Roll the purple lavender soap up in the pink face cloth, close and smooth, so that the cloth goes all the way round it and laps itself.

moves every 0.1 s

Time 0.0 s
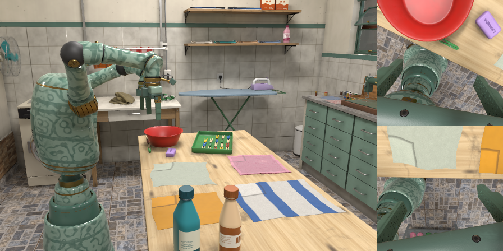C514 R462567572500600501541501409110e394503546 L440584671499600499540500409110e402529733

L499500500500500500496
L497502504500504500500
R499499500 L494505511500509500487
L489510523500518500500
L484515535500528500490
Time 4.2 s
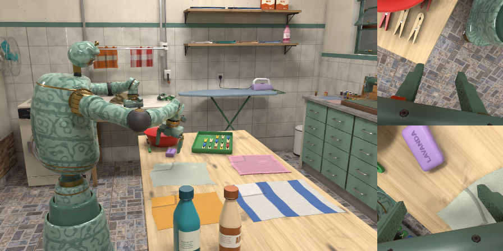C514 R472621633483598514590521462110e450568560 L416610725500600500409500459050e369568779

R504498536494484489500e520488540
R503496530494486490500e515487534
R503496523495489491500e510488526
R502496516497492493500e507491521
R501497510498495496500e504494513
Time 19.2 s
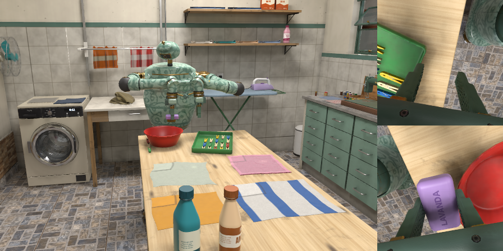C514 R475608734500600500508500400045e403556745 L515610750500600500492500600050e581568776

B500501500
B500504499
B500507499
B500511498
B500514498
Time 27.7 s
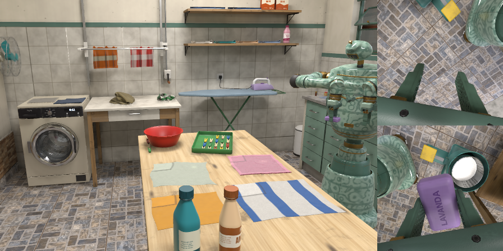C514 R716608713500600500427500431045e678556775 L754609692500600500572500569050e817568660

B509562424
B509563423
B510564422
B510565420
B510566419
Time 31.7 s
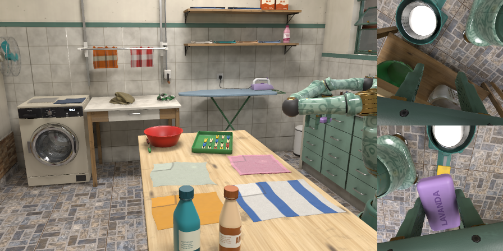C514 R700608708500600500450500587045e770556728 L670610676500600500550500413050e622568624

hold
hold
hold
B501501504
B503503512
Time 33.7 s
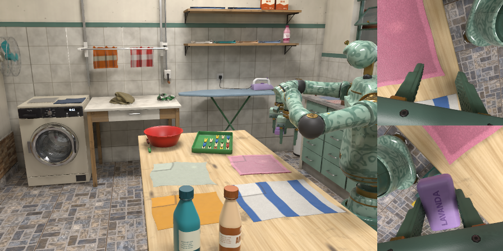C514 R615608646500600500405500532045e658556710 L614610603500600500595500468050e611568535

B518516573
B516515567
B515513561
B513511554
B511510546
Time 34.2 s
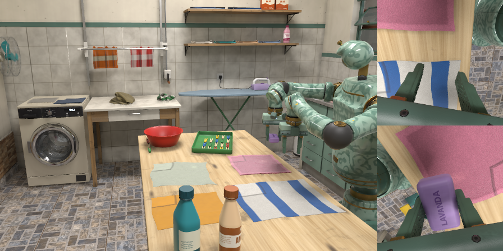C514 R600608616500600500400500510045e626556687 L609610574500600500600500491050e622568506

B509508537
B507506528
B505504518
B503502509
hold
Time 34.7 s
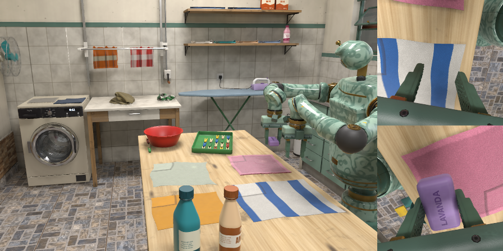C514 R596608605500600500400500502045e615556676 L609610564500600500600500498050e628568495

hold
R498506503500499500500
R493514506500497500500
R488524510500496500500
R484531514500495500500
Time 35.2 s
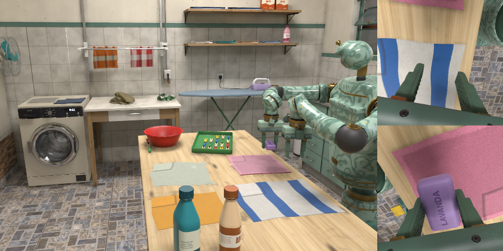C514 R593616609500600500400500498045e615561677 L609610564500600500600500498050e628568496

R482536515500494501500
R482536515500493501500
R485533513500494501500
R488528510500496501500
R494521505500497500500
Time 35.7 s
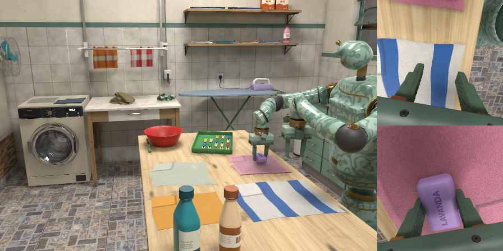C514 R585633615500600500401500488045e617574680 L609610564500600500600500498050e628568496

R498515502
R500507500
hold
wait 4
R501499499
hold
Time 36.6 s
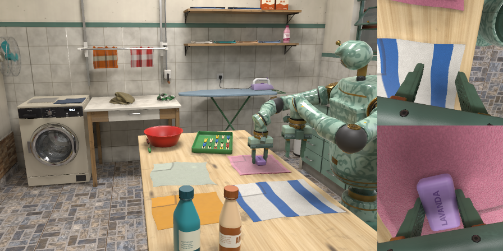C514 R584636615500600500401500487045e618577680 L609610564500600500600500498050e628568496

hold
hold
R500500500500500500521
hold
hold
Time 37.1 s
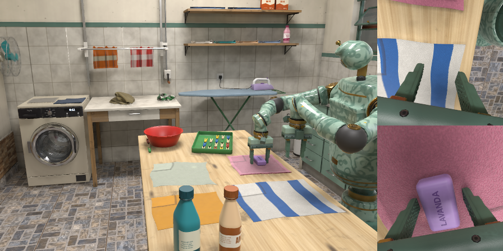C514 R584636615500600500401500487066e618577680 L609610564500600500600500498050e628568496

hold
hold
hold
hold
hold
hold
hold
hold
hold
hold
R501499500
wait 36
R500496500
R500489500
R502480503 L501502504500499500497
R505472507 L501506511
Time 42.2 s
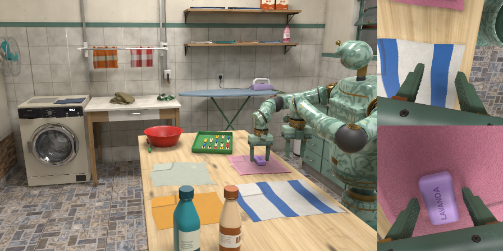C514 R585632616500600500401500487066e617574680 L609610564500600500600500499047e628568496

R511474515500500500491 L502511519500498500494
R517482526 L502516527500496500500
R523493534500500500478 L502519532500495501493
R526501539 L503519534500495501500
R527505540500500499486 L503519534500495500494e488516530
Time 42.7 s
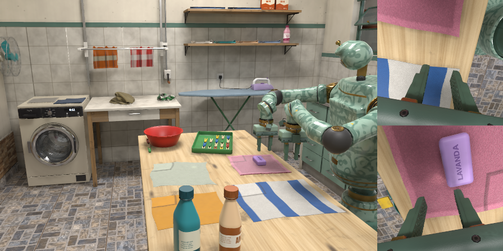C514 R594624629499600500401499487043e622569697 L610618578500600499600500506034e621573508

R528505540e523506541 L502519534501495500500
R524505534500500499495 L502518530501496501496
R517504524 L502514523501497501500
R510502513 L501508514500498500500
L501503506500499500500
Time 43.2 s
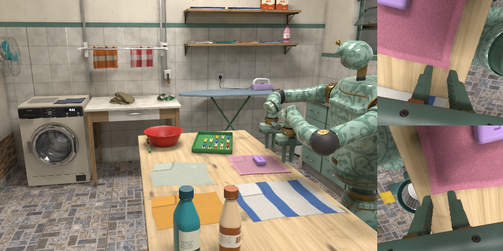C514 R604626644499600500401499487024e631571712 L611627592500600499599500512024e618580520

R502500501
hold
hold
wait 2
L501500499
hold
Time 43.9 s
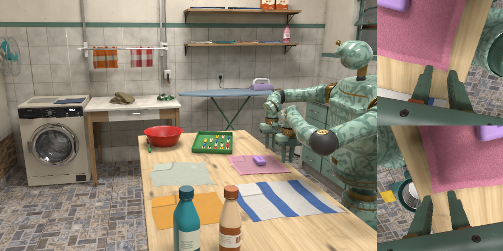C514 R604626644500600500401500487024e631571712 L611627592500600500599500513024e618580521

hold
hold
R501507499 L501507500
R502515497 L502516500
R503521496 L502522500
R502522496 L502523500
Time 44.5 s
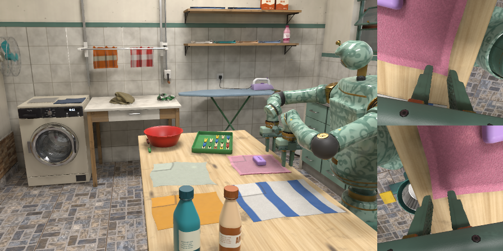C514 R605632643500600500401500487024e631574711 L612633592500600500599500513024e619584521

R502519498 L502519500
R501513500 L501513500
R501506500 L500506500
hold
hold
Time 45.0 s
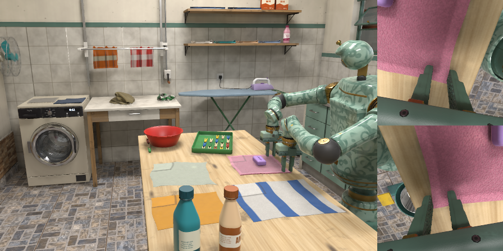C514 R605637643499600500401499487024e632577710 L612638592500600500599500513024e621588521

R500503500500500499495 L499503500500500500496
R499503500500500499490 L498502500500500500490
R498503500 L498502500
R498503500500500499497 L498502499500500499497
R497503500 L497502499
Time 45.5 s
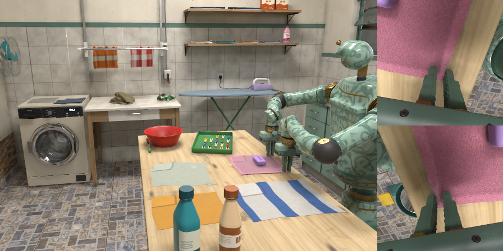C514 R604637643500600500401500487011e632577710 L611638592500600500599500513012e621588521

R497503500500500500494 L496502499500500500494
R496503500500500500494 L496502499500500500494
R497503500 L496502499
R497503500 L496502499
R498502500
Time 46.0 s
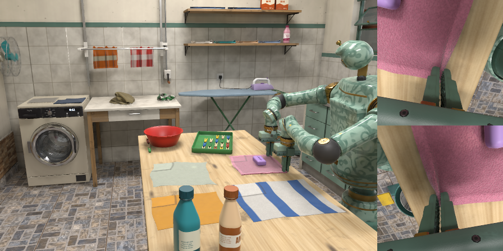C514 R603637642500600500401500487004e631577709 L610638592500600500599500513005e621588521

R498500500500501500490 L498499499e501503500
R499497500 L498497499
R499495500500500500500 L499495499
R499493500 L500493500
L500495500
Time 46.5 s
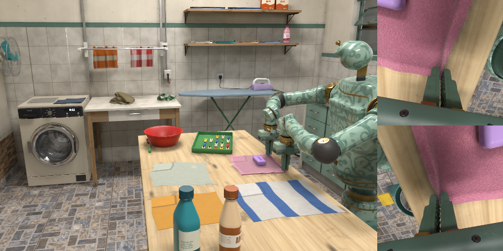C514 R602635642500600500401500487004e631576709 L609636592500600500599500513004e620587521

hold
hold
hold
R497492500500500499500 L497491499500500499500
R492484499500500498500 L492483499500500498500
R485478498501500496500 L486478498500500497500
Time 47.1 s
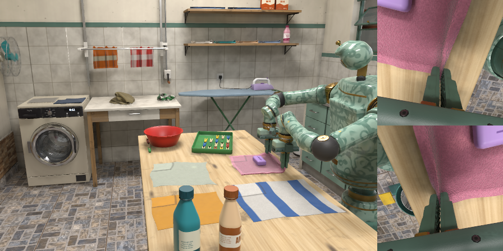C514 R601631642501600500401501487004e630574709 L608632592502600500599498513004e619584521

R480477497501500495500 L481478497501500495500
R475481497501500495500 L475481496501500495500
R472487496501500495500 L472487495501500494500
R472497496501500494500 L473496496501500494500
R474506496501500494500 L475505496501500494500
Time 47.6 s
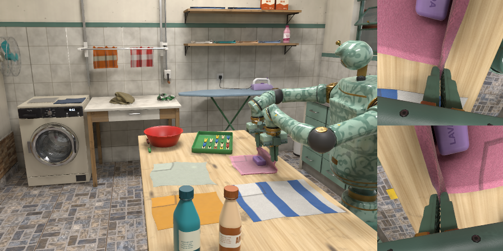C514 R588624640512599501402512487004e623568699 L595624590512599502599488512004e617578523

R477513497502500494500 L477513496501500494500e499510513
R479516498502500494500 L479516496501500494500e500512515
R484516498501500496500 L484516497500500496500e500511513
R489513498 L488513499
R495508499 L494508499
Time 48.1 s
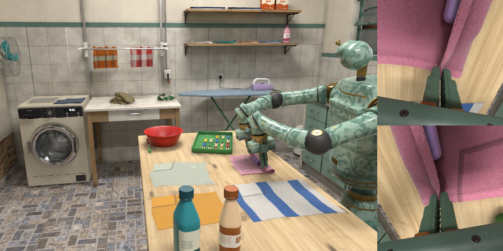C514 R578631639521598502403521487004e619572688 L584632589521598503597479512004e616582530

L499503500500500500500
hold
hold
R500500501500500499540 L500500499500500501540
R500500501500500499540 L500499499500500500540
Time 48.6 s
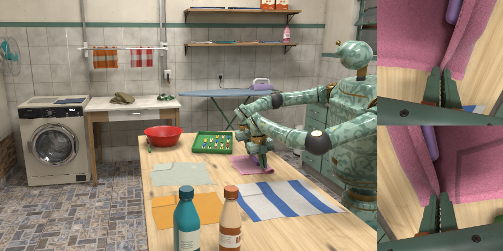C514 R577631639520598502403521487004e619573688 L584633589521598503597479512015e617583530

R501500500500500500540 L500499500500500500535
R501500500501500500517
hold
R500499499500500500500
R500498499 L500498500
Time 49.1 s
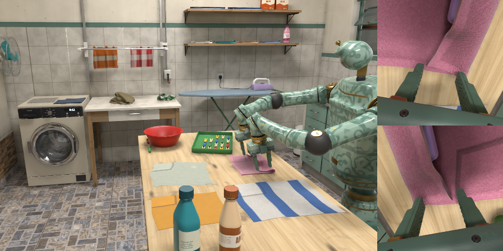C514 R577632639521598503403521487050e619572687 L584632589521598503597479512050e616583530

R497492500500500502500 L497492499499500501500
R491485500499500503491 L492485498499500503491
R478485498499500506500 L479485496499500506500
R465489497499500508487 L466489494499500508483
R456495496499500510500 L456496493499500510500
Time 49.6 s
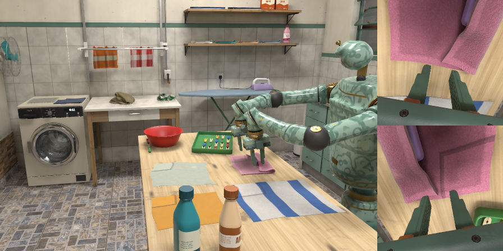C514 R569626638513599502402513487030e617570684 L575627588513599501598486513029e615579532

R453499497499500511494 L453499493499500510495
R461501498499500509500 L461500494499500509500
R472501498499500507500 L472500495499500507500
R485500499 L486500497499500505500
hold
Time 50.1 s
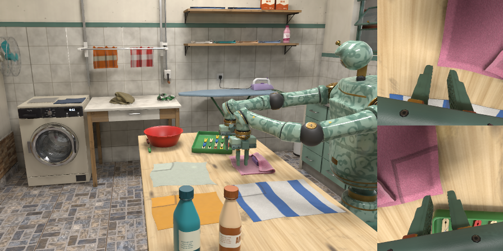C514 R551626637501600500401501487024e615570671 L558627585501600500599499513024e614577540

hold
R501500500500500501500
hold
hold
R503507500 L502507501
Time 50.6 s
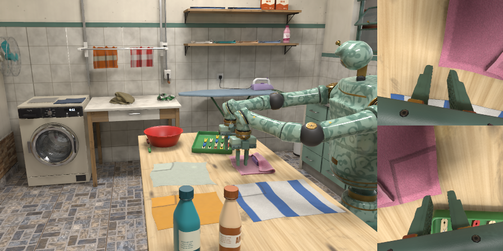C514 R551626637500600500401500487024e615570672 L558627585500600500599500513024e614578539

R506515499 L504515503
R508521499 L506521504
R508521499 L506522504
R505517500 L504518501
R503513500 L502512500
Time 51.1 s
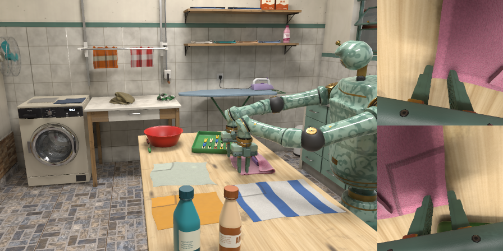C514 R554636637500600500401500487024e616576674 L560637587500600500599500513024e615583540

R501506500 L501506500
R501504500
L500502500
hold
R501504500500500500496 L500502500500500499496
R502503500 L501502500
